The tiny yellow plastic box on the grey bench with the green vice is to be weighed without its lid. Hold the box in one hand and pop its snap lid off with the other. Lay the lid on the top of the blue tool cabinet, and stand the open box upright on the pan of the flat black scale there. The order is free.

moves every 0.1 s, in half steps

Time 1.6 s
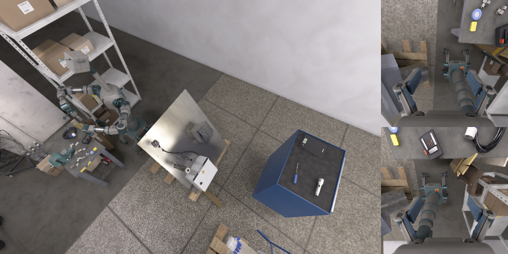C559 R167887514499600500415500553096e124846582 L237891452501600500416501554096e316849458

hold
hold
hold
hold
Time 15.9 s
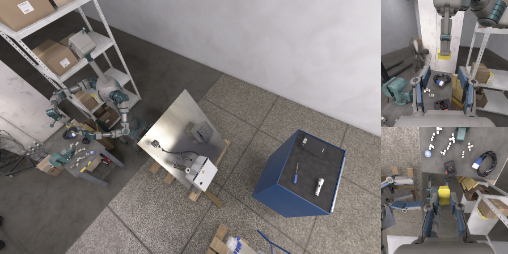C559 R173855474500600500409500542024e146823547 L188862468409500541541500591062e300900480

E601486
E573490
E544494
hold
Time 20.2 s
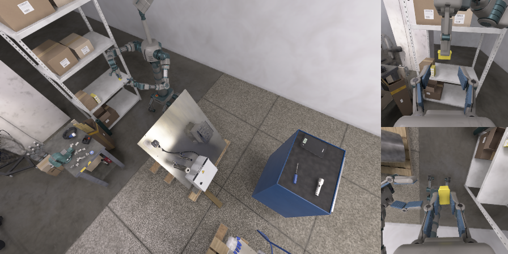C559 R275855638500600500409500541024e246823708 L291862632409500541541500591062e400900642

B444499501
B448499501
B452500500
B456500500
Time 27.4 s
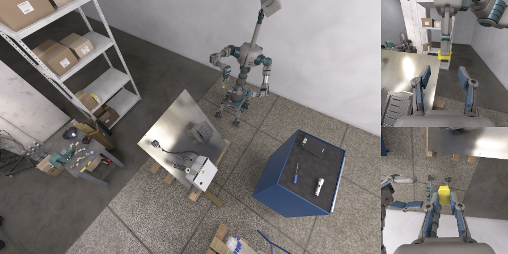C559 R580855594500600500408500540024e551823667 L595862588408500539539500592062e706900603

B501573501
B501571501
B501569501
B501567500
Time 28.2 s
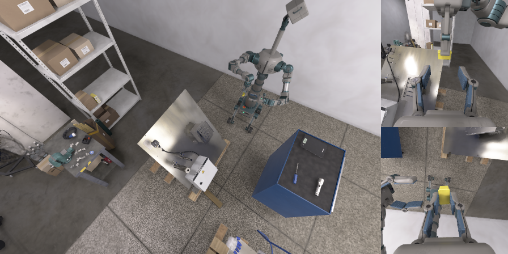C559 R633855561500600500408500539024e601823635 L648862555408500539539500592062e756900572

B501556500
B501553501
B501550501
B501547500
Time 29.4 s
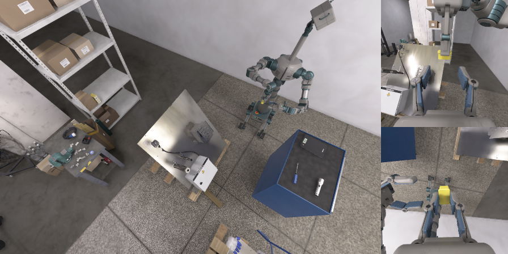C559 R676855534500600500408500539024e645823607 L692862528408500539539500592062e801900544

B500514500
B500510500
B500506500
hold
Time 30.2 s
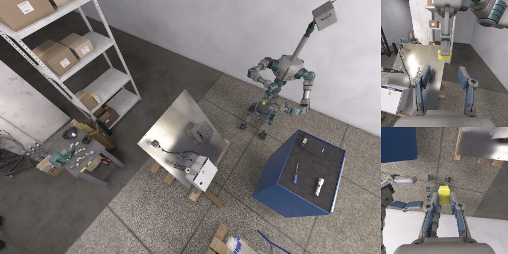C559 R678855532500600500408500539024e650823605 L694862526408500539539500592062e805900542

hold
hold
hold
E491500
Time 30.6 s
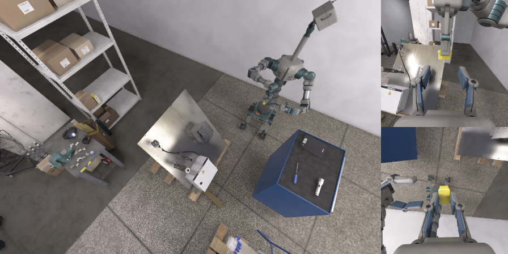C559 R679855532500600500408500539024e650823604 L694862526408500539539500592062e805900542

E471500
E442500
E411501
E383501
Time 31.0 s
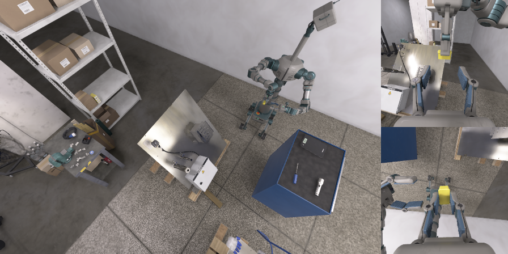C559 R679855532500600500408500539024e650823604 L694862526408500539539500592062e805900542

E361502
E346502
E338502
E340502
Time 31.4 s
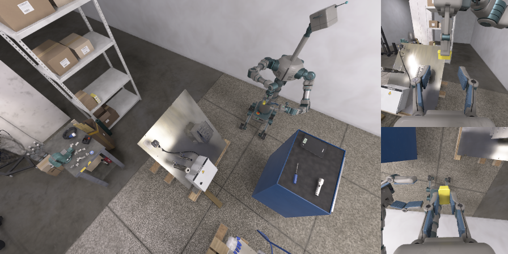C559 R679855532500600500408500539024e650823604 L694862526408500539539500592062e805900542

E351501
E370501
E395501
E426501
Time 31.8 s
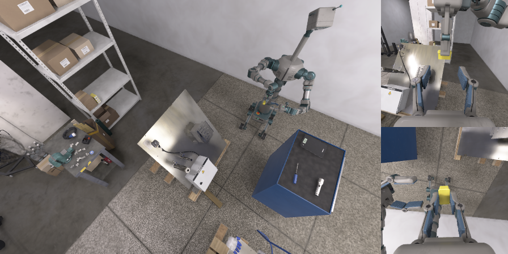C559 R678855532500600500408500539024e650823604 L694862526408500539539500592062e805900542

hold
hold
hold
hold
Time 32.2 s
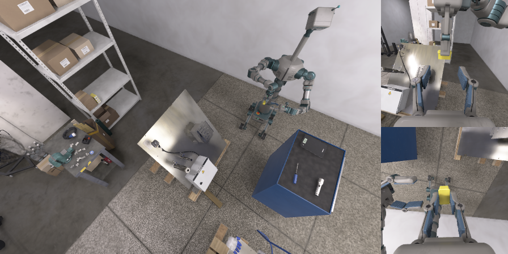C559 R678855532500600500408500539024e650823604 L694862526408500539539500592062e805900542

hold
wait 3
B501504500
B502510500
B504517499
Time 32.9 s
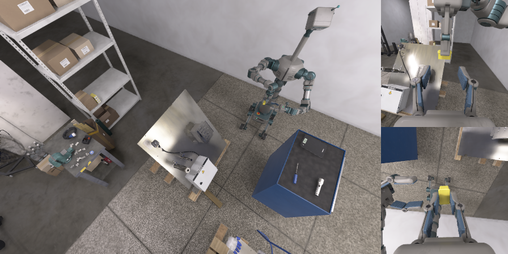C559 R679855531500600500408501539024e651823603 L695862525408501539539500592062e806900540

B505524499
B506530498
B508536498
R508496499 B509541498
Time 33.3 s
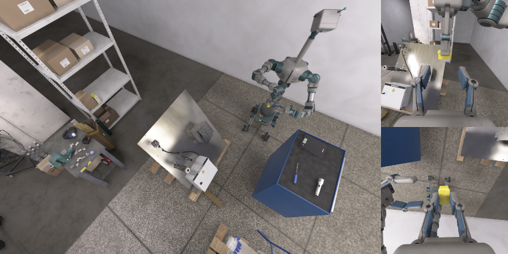C559 R690855522500600500408500540024e661823594 L706862515408500539539500592062e816900532

B510546498
B511551498
B512555498
B513559497
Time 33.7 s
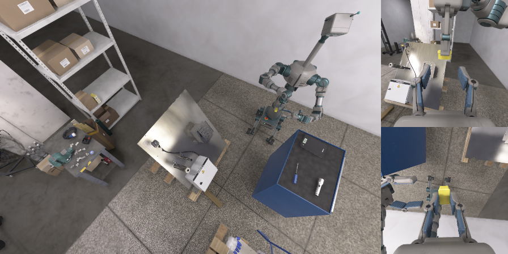C559 R706855506500600500408500540024e677823580 L722862500408500540540500592062e831900516

B514562497
B515566497
B515568497
B515570497
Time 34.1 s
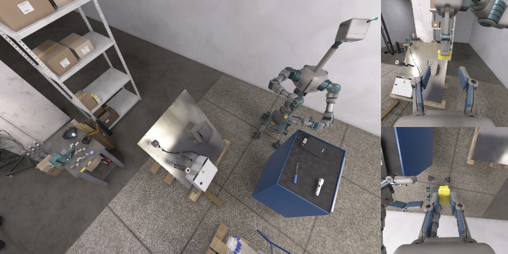C559 R726855486500600500409500541024e697823561 L742862480409500541541500591062e851900496

B515571497
B516571497
B516571497
B515571497
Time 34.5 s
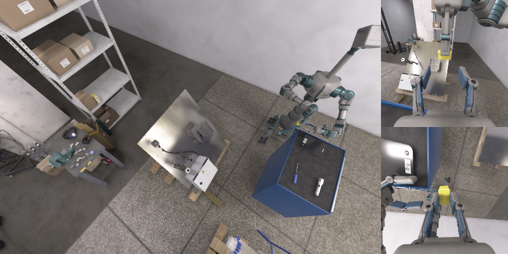C559 R748855465500600500409500542024e719823540 L763862458409500542542500591062e872900473

B515570497
B515568497
B515566497
B514563497
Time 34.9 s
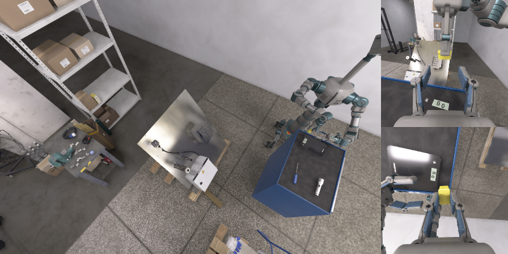C559 R768855444500600500410500543024e740823520 L784862437409500542542500591062e893900451

B513560497
B512555498
B511551498
B510546498
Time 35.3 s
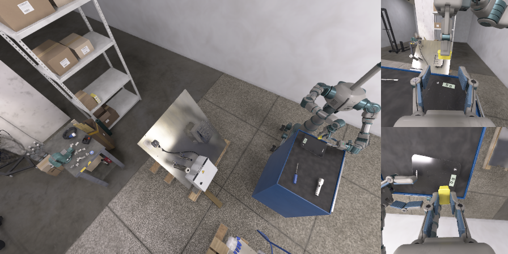C559 R785855427500600500410500544024e757823503 L800862420410500543543500590062e909900433

L495496507 B509541498
B508536498
B506530499
B505524499
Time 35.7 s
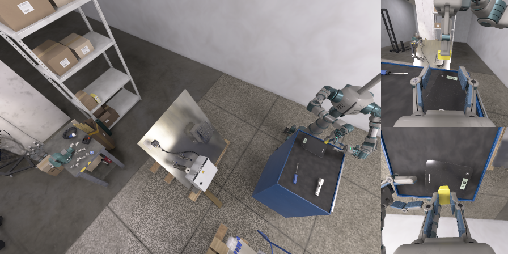C559 R794855418500600500410500544024e768824492 L809862411410500544544500590062e920900421

B504518499
B503511500
B501505500
hold
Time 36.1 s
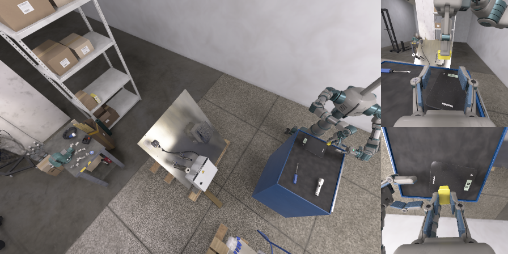C559 R798855414500600500410500544024e772824488 L813862407410500544544500590062e923900417

hold
hold
hold
hold
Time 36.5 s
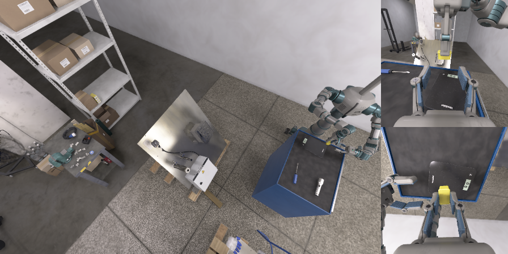C559 R796855415500600500410500544024e772823488 L812862408410500544544500590062e924900417

hold
hold
hold
hold
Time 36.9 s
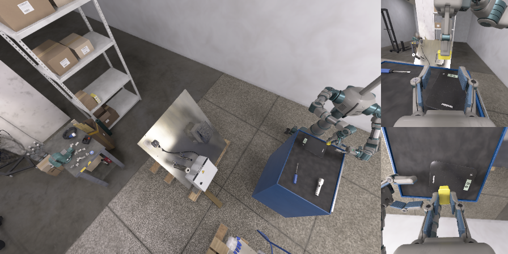C559 R797855414500600500410500544024e772823488 L813862407410500544544500590062e924900417

L488496509
L473496516
L456496526
L445494530
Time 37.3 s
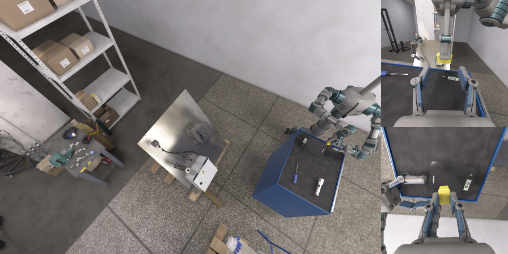C559 R797855414500600500410500544024e772823488 L806862411410500544544500590062e920900417

L445494530
L452496526
L465496520
L477496515
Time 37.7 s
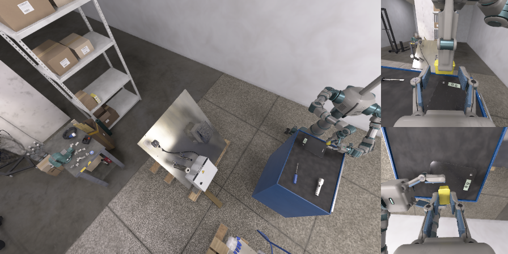C559 R797855414500600500410500544024e772823488 L796861415410500544544500590062e911899418

L490496510
hold
L502496502
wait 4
L502496500
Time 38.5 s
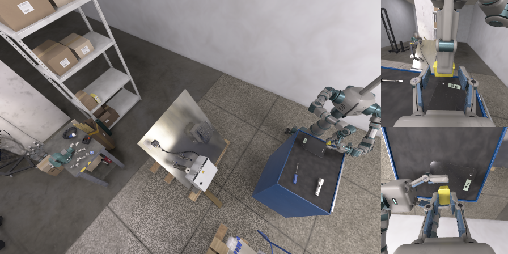C559 R797855414500600500410500544024e772823488 L795861416410500544544500590062e910899419

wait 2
L502498502
hold
L502498502500502500462
hold
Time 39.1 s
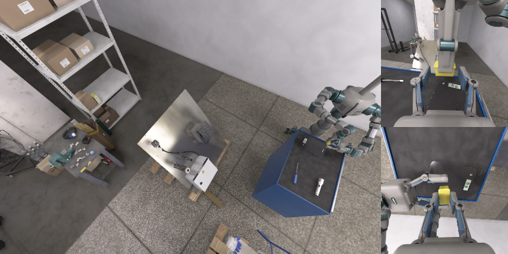C559 R797855414500600500410500544024e772823488 L796862415410500544544500590061e910899419

hold
L501496504
hold
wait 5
R504498501
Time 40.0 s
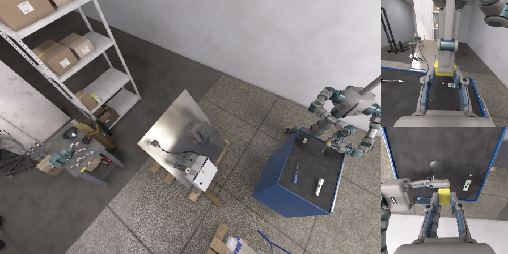C559 R797855414500600500410500544024e772823488 L796861415410500545545500590037e910899419

hold
hold
hold
R504490501
R504482501e508484498
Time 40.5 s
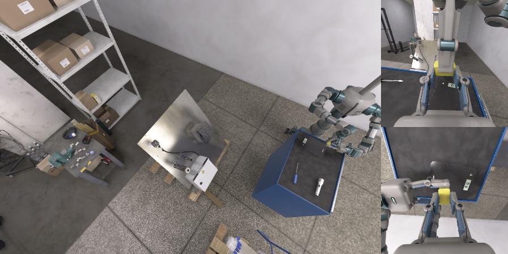C559 R797854414500600500410500544024e773823488 L796861415410500545545500590037e910899419

R502474502e508478500
R503468504e510476498
R503472504e510476500
R500474502e511474502
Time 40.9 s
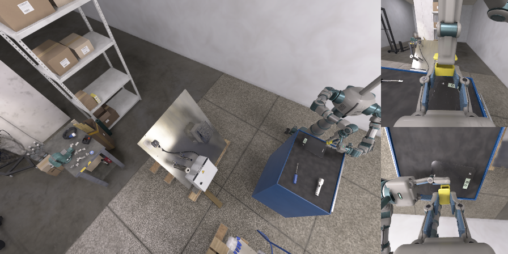C559 R797850414500600500410500544024e774818488 L795861415410500544544500590037e910899419

R500474502e512478498
R500472502e512480498
R501472504e512480498
R503474504e512480499
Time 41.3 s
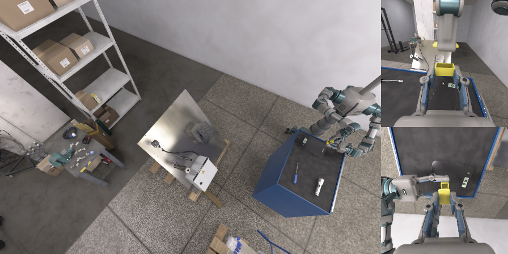C559 R797845414500600500410500544024e776812489 L795861415410500544544500590037e910899419

R503480504e510482500
R500486502e508488500
hold
hold
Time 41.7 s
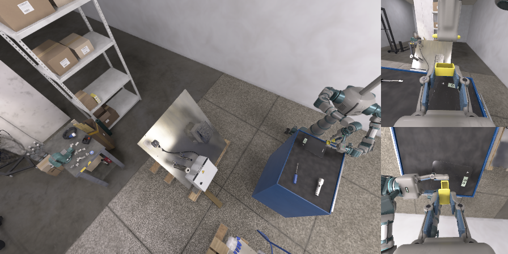C559 R797842414500600500410500544024e777809489 L795861415410500544544500590037e910899419

hold
R485498499
R464498495
R438502488
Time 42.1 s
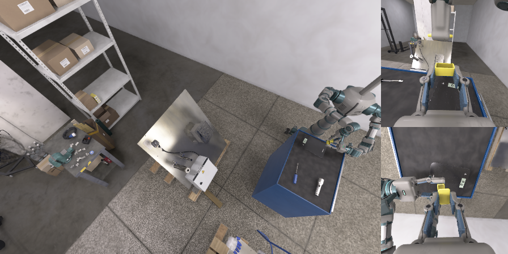C559 R794842413500600500410500544024e777810489 L796861415410500544544500590037e910899419

R419504484498500500500
R410508482
R408514482
R413528485
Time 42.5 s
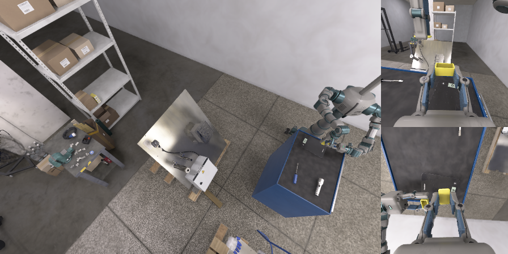C559 R773845408501600500410501544024e778812486 L795861415410500544544500590037e910899419

R421544486
R436562489
R453578491
R471588496
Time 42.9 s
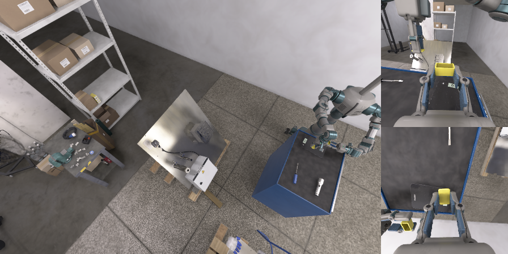C559 R760860405501600500410501544024e779820482 L795861415410500544544500590037e910899419

R484594501
R493594504
R495594503
R498594500
